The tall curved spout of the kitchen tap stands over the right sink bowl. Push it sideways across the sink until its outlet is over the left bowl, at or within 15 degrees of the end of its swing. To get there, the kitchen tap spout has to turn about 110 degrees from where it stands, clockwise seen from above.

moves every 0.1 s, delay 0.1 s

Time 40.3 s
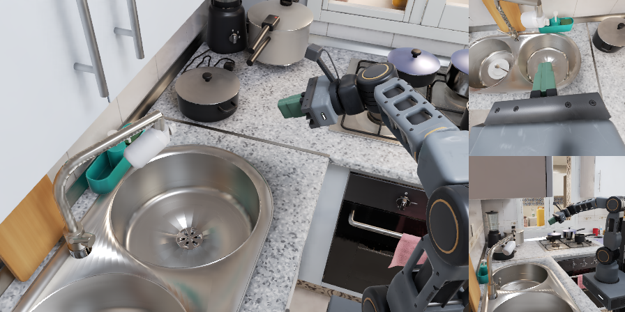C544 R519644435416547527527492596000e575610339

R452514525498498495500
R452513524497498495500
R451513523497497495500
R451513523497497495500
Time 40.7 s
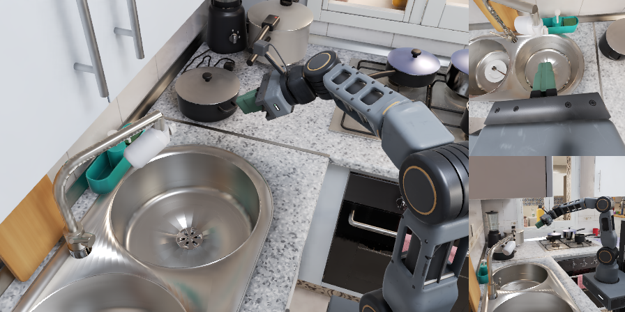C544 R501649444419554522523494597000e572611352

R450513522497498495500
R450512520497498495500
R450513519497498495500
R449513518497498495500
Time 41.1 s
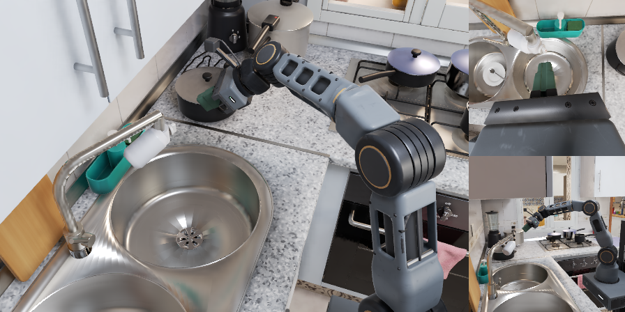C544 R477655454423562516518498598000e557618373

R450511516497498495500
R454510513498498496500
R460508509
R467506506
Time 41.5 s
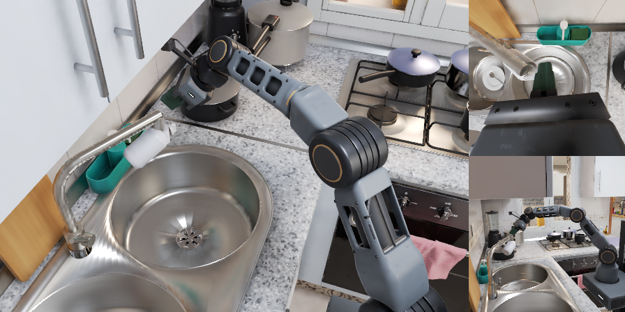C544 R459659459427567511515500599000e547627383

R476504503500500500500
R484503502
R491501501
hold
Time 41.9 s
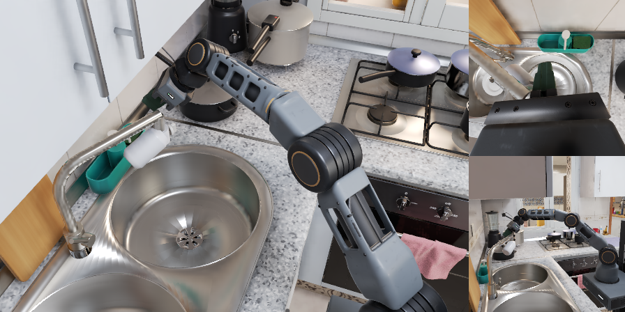C544 R450660460427567511515500599000e538635389

hold
R500500499
R499500495
R499500490
R500500487
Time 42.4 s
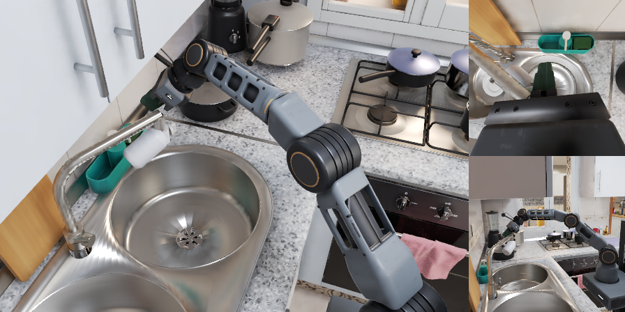C544 R449660459427567511515500599000e539633387

R502500485
R505500484500499500500
R509500482500498500500
R513500478500498500500
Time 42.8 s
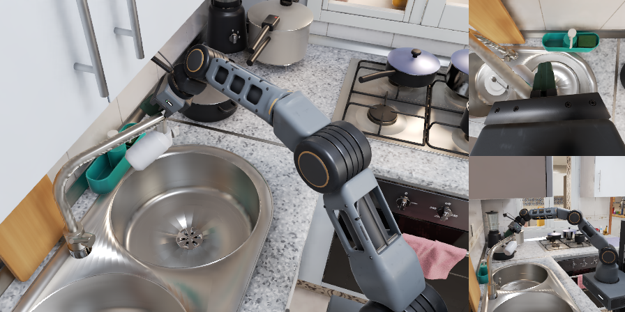C544 R450660454427567511515500599000e541629383

R515500474500498499500
R516500469500497499500
R517500465500497499500
R516500462500497499500
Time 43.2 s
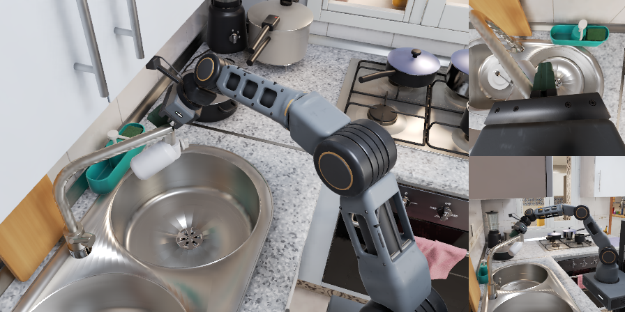C544 R457660441427567508511500599000e550619371

R513499460499497499500
R510500460499496499500
R508500459500496499500
R505500458500497500500
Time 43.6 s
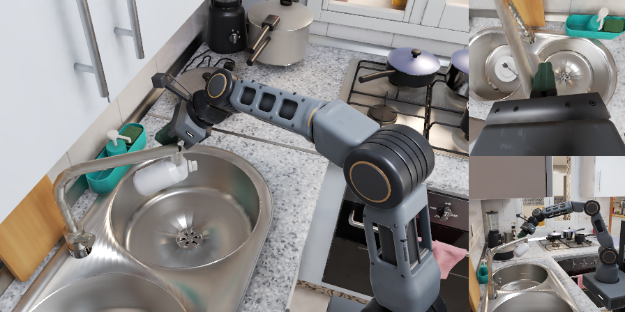C544 R463660424427568504506500600000e558614360

R502499458500497500500
R499500458499496499500
R497500459499496499500
R495500459500496499500
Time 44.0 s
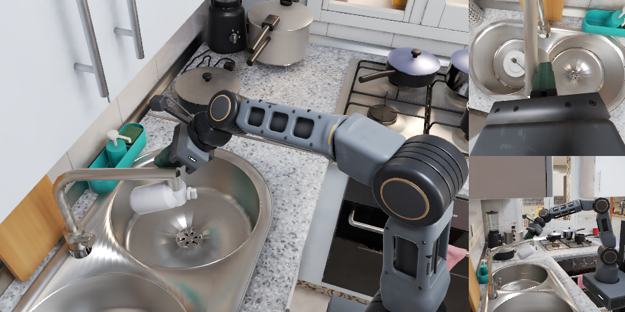C544 R463660406427568501501500600000e565611352

R493500459500496499500
R490500459500496499500
R486500460500496500500
R483500462500496500500
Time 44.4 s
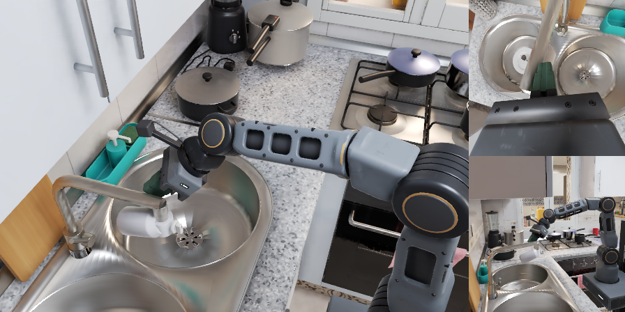C544 R460660388428569497496500600000e568611348

R481500463500496499500
R478500464500496499500
R476500466500496500500
R475500468499496500500
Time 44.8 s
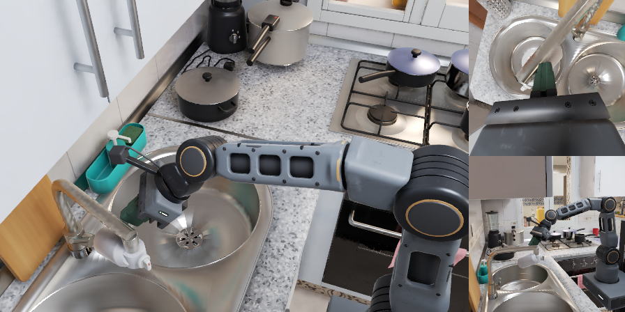C544 R452660374429570494491500600000e566611347

R474500470500496499500
R474500474500497499500
R475501479500497500500
R479501485
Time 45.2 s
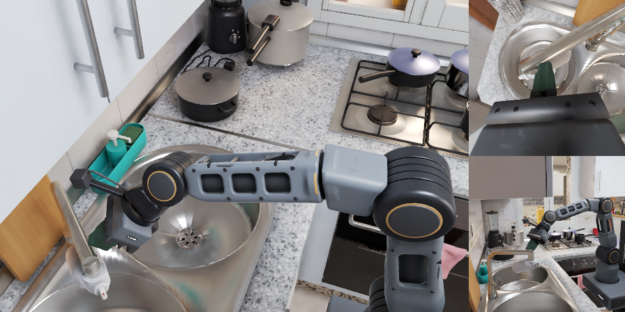C544 R441660361430571490486500599000e558612348

R483501488500498500500
R488500492
R492500495500499500500
R496500498
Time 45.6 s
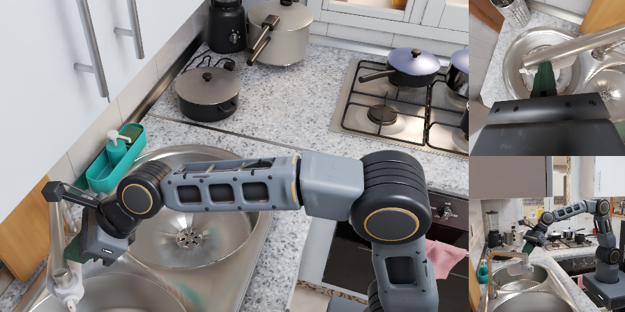C544 R434660356430571488483500599000e551614348

hold
hold
hold
R505500501
R512499503500500500540
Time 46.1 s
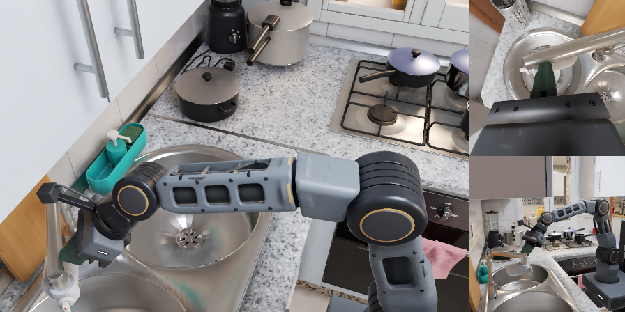C544 R433660355430571488483500598000e550614348

R520497506500500500540
R527496508500500500540
R533494509500500500540
R538493510500500500540
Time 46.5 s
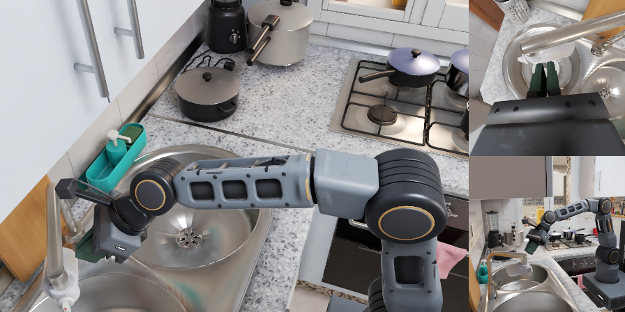C544 R442659358430571488483500598015e561611347

R540493510500500499540
R539492510500500499540
R533492509500500500540
R526494507500500500540
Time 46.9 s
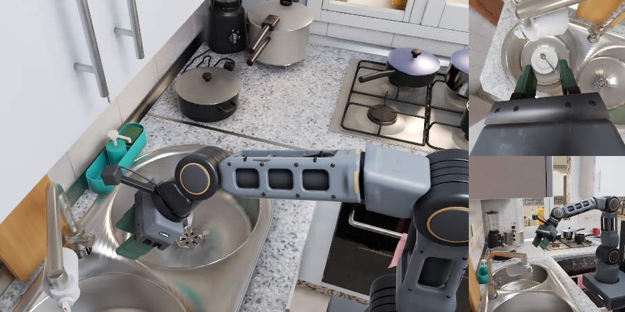C544 R459656362430571488483500598051e576610344

R518496505500500499539
R512497503
R506499502
hold
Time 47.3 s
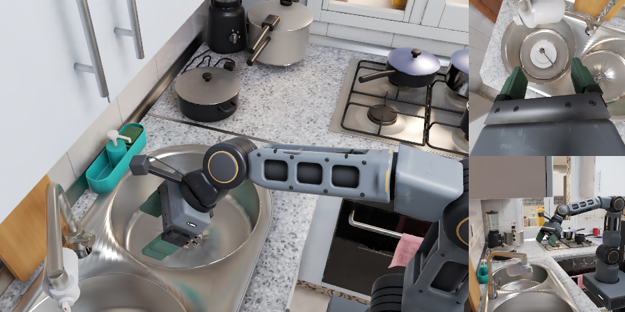C544 R466654364430571488483500598082e580610342

hold
hold
hold
hold
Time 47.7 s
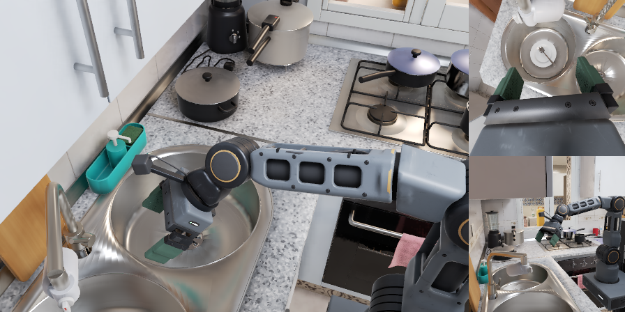C544 R466654364431571488483500598094e580611342

hold
hold
hold
hold
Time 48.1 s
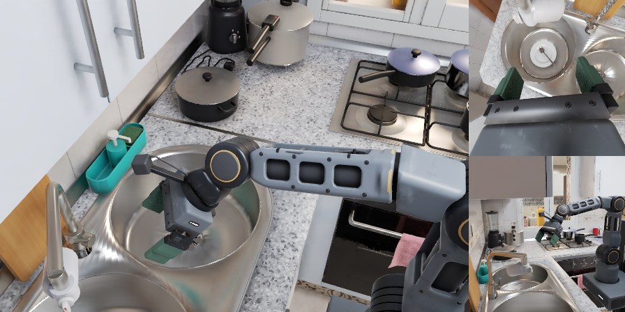C544 R466654364431571488483500598094e580611342

hold
hold
hold
hold
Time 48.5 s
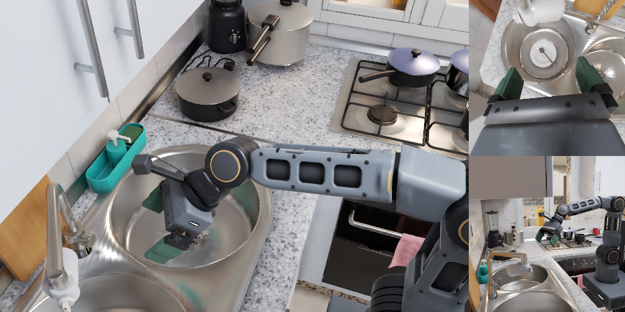C544 R466654364431571488483500598094e580611342

done
